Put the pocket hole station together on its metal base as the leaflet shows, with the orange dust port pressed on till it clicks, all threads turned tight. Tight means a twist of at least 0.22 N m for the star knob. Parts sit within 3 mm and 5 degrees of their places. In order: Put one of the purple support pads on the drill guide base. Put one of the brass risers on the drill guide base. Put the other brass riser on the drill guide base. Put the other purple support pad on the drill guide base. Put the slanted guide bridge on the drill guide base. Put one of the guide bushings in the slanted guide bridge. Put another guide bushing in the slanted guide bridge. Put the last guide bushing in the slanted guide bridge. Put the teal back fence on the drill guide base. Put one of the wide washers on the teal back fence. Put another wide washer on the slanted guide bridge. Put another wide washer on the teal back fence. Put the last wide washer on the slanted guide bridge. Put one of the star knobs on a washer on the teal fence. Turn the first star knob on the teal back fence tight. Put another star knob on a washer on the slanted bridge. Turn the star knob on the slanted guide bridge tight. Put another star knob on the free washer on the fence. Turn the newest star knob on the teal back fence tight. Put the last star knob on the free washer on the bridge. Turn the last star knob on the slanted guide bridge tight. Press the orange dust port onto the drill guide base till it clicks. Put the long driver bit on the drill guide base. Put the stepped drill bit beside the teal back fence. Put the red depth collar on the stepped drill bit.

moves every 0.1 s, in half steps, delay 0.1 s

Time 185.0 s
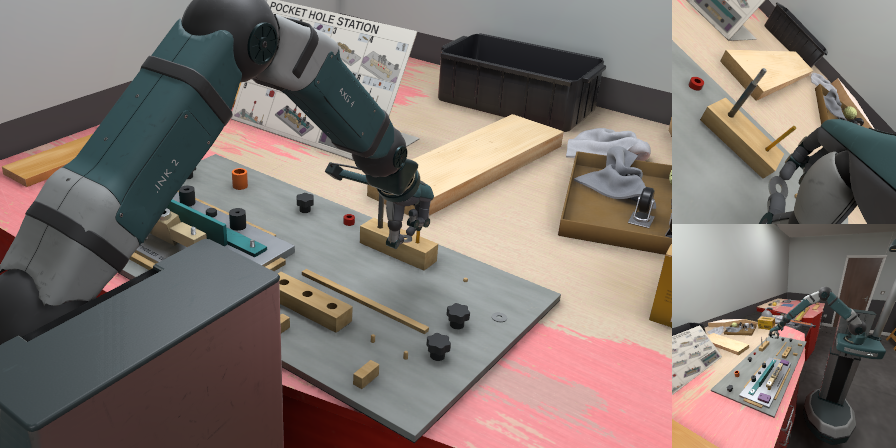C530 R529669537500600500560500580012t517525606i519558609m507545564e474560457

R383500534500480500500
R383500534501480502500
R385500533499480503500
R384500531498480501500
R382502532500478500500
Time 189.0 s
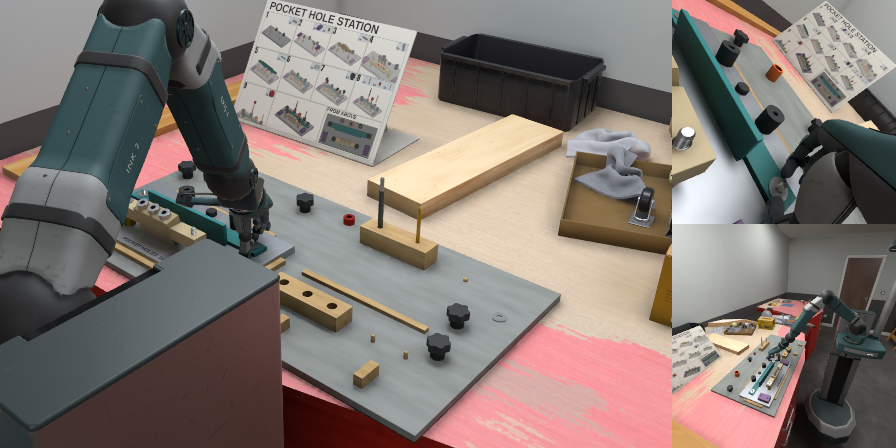C530 R467683554500600505526495596017t517522608i518562608m507545564e450562471

Rm500499507
Rt500501499m500500506
Rt500502500i499501500
hold
Rt500501500
hold
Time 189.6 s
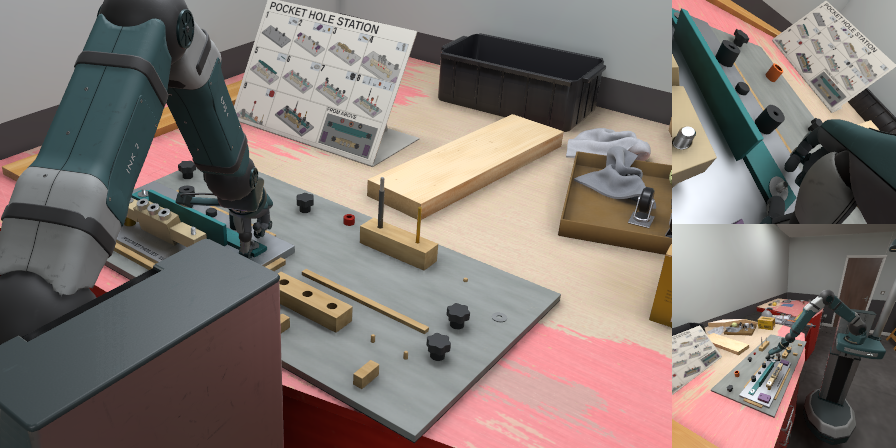C530 R467684554500600505526495596019t517523607i517571608m507544574e450562471

R500496500t500499500i500501500m500500501
R504480499500502500500
R513464495
R544468481500510500500
R579484465498516501500
R601496457498520501500
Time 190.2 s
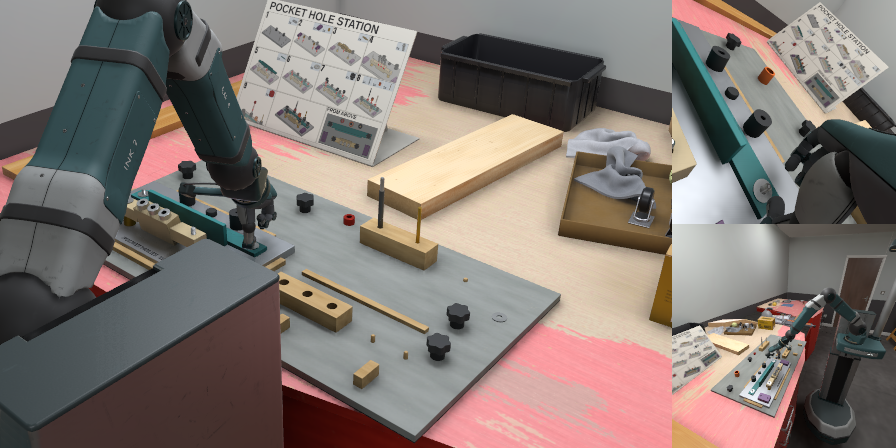C530 R471678553501600506529494596021t517522607i517571608m507544574e451559468

R608498457498522501500
R609498454498522501500
R608500452498520501500
R608500452497520499500
R608502452498520501500
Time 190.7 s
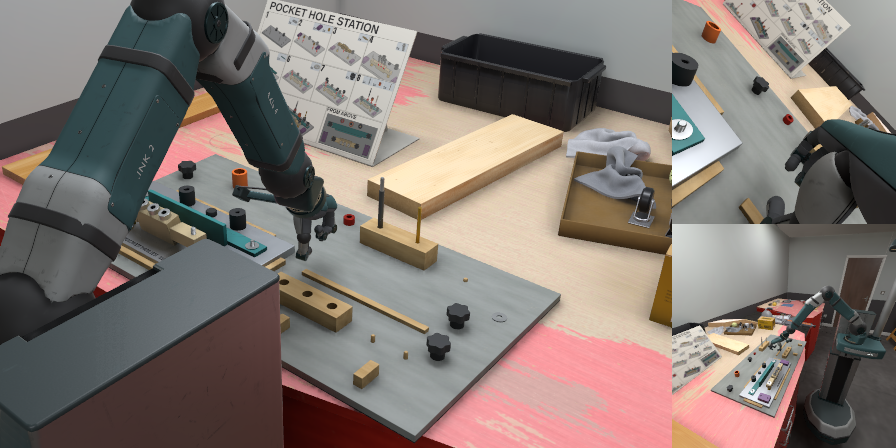C530 R496678542501600504546496589021t517522607i517571608m507544574e462558463

R611500454498522501500
R610500452498522501500
R610500452498520501500
R608502452497520499500
R610502452499520498500
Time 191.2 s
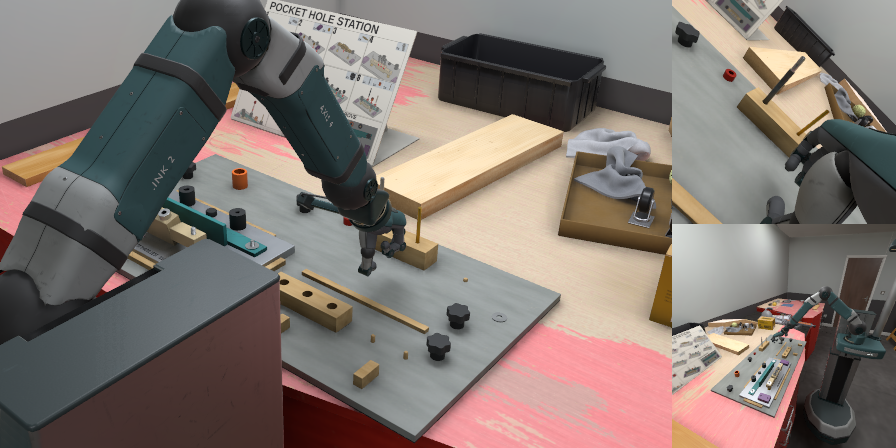C530 R523678530500600502562498579021t517522607i517571608m507544574e473560458

R608502452498518501500
R608502452498518501500
R608502452498518501500
R606510451500518500500
R599516456500516500500
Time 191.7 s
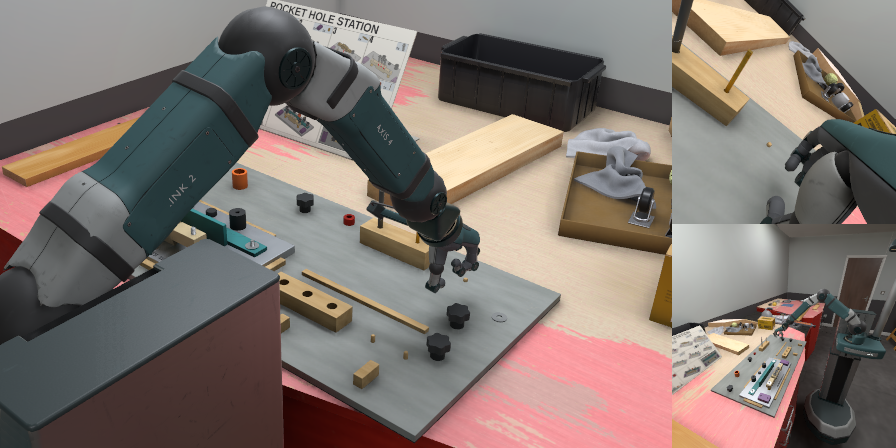C530 R550678519500600500574500567021t517522607i517571608m507544574e485565453

R573522467499510498500
R545524478499506498500
R521518488
hold
R501500497500500500500
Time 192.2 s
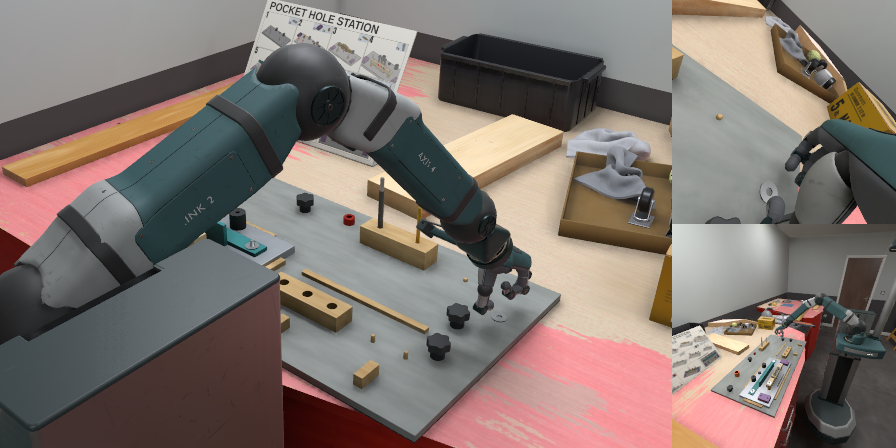C530 R566683512500600500580500561021t517522607i517571608m507544574e493573451

hold
hold
R500514500
R500530500
R499536498
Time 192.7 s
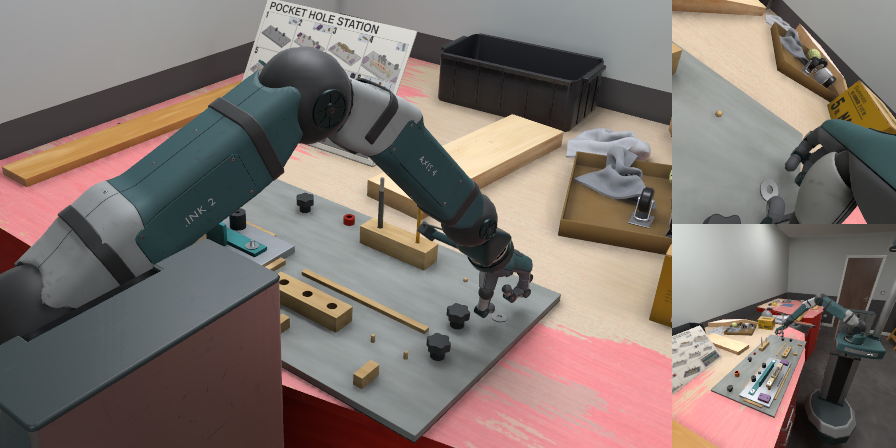C530 R567685511500600500580500560021t517522607i517571608m507544574e493574451

R499532498
R500518500
hold
hold
R500504500500500500500t500505500i500496501
hold
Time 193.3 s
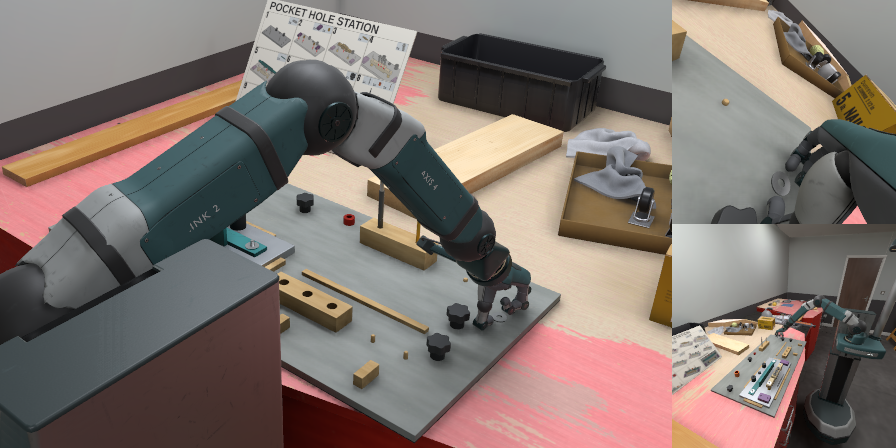C530 R567690511500600500580500560021t517522606i517571607m507544574e494578452

Ri501496501
Ri501495500
Rt501502500i501495500
Rt500497500i500495500
R497504499i500496500
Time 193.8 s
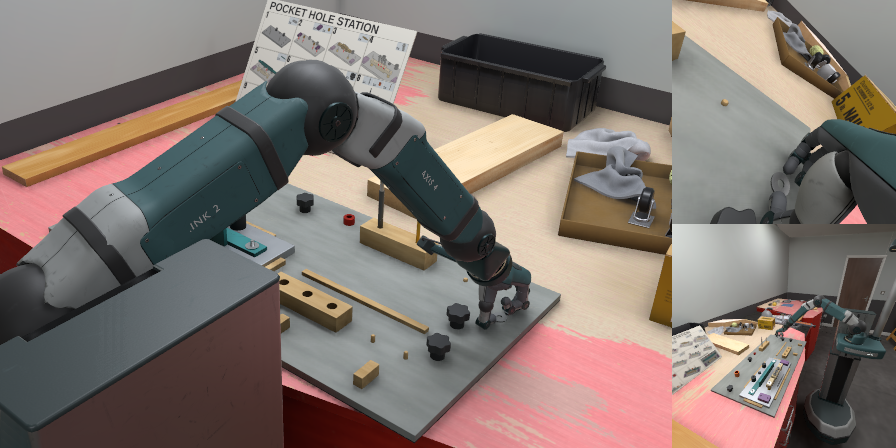C530 R567690512500600500580500560013t517527606i518565607m507544574e494578452

Ri500496500
Ri500496501
Ri500496501
Ri500496500
Ri500495500
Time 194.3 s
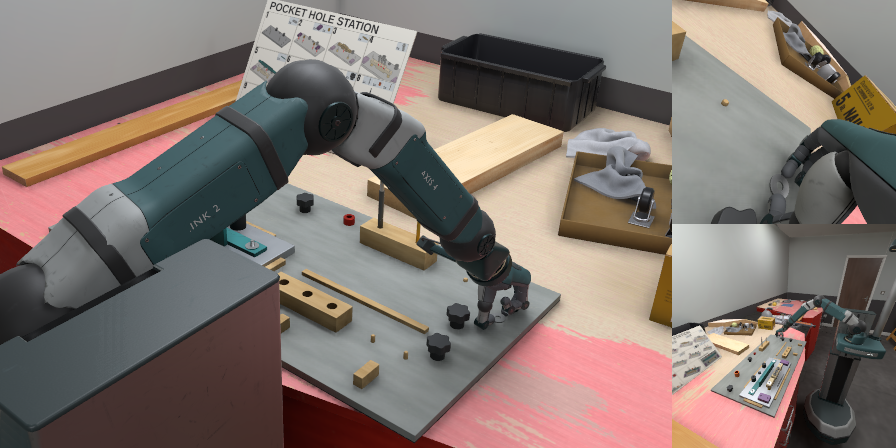C530 R567690512500600500580500560013t517524606i518560608m507544574e494578452

hold
Ri500496500
Rt500502500i500499500
Rt500504499i500498499m500500497
hold
